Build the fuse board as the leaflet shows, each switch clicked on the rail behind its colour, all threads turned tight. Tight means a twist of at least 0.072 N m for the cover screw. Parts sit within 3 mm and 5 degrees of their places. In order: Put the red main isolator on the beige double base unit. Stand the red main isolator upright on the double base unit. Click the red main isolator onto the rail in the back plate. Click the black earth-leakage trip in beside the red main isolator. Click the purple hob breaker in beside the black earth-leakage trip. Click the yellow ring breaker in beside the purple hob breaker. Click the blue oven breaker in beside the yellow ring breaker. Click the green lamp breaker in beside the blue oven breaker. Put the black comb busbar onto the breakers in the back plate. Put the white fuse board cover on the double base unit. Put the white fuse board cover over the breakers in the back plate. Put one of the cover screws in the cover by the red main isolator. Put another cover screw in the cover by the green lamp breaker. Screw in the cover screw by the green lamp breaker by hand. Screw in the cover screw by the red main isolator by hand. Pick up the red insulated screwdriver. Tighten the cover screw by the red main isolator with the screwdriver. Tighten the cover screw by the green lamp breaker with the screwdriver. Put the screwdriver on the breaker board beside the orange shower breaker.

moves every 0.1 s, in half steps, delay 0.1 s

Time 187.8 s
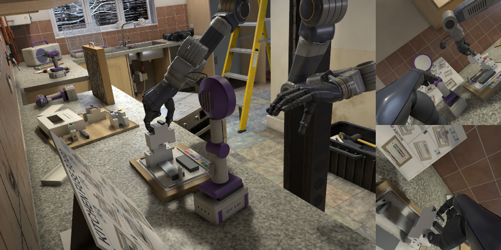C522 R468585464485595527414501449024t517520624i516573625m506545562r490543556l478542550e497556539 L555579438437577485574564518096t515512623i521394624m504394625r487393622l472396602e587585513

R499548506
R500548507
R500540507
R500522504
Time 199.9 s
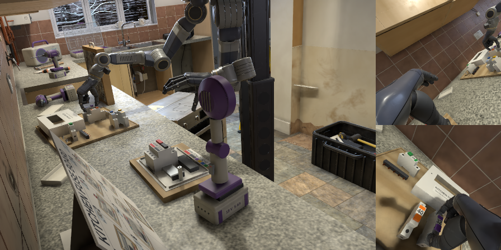C522 R371606601500600500420500441027t515517624i515574626m506543574r490540566l479539560e457568657 L484579508436577501577564499096t515512623i521394624m504394625r487393622l472396602e534585573

Rt502527493i504473492m500500497r500500497
Rt502531491i504470490m500500497l501500497
Rt502532491i503470490m500500497r500500497
Rt503531491i503470490m500500497r500500497l501500497
Rm500500497r500500497
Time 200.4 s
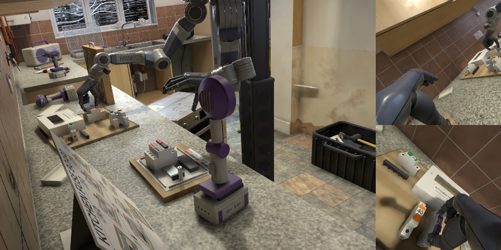C522 R371606601500600500420500441024t515519624i515572625m506543571r490540563l479539557e457568657 L484579508436577501577564499096t515512623i521394624m504394625r487393622l472396602e534585573

Rm500500497r500500497l500500498
Rm500500497r500500497l500500498
hold
Rm500500497r499501498l500501498
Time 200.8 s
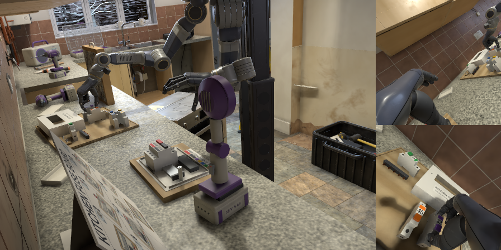C522 R371606601500600500420500441023t515519624i514572625m507543567r491540560l479539554e457568657 L484579508436577501577564499096t515512623i521394624m504394625r487393622l472396602e534585573

R501496502
hold
R503496501t502531491m500501499r500501499l500501499
hold
hold
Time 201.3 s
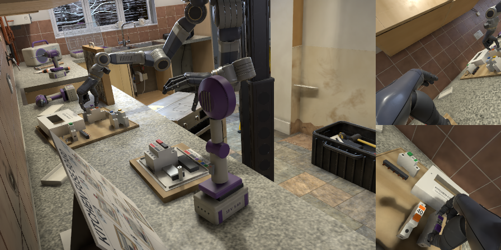C522 R371606601500600500420500440024t515519624i514572625m507544563r490541557l479541551e457568657 L484579508436577501577564499096t515512623i521394624m504394625r487393622l472396602e534585573

Rm500501499r500502499l500501499
R503480501
R503450501
R501428502
R503420501
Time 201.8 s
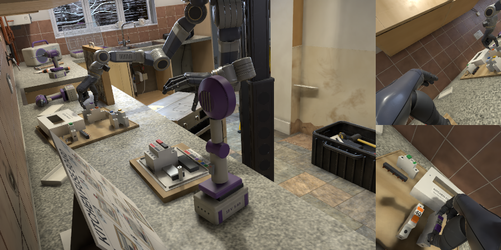C522 R371601601500600500420500440024t515519624i514572625m507545562r490543556l478542550e456567657 L484579508436577501577564499096t515512623i521394624m504394625r487393622l472396602e534585573

R506418494500502500500
R510416486500506500500e473468498
R525432465500516500500
R547466436502528499500
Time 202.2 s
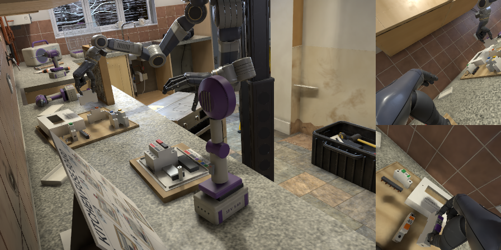C522 R371586600500600500419499442024t515519624i514572625m507545562r490543556l478542550e451562658 L484579508436577501577564499096t515512623i521394624m504394625r487393622l472396602e534585573

R559490414502534499500
R562498408500538500500
R563500409500538500500
R564498411500538500500
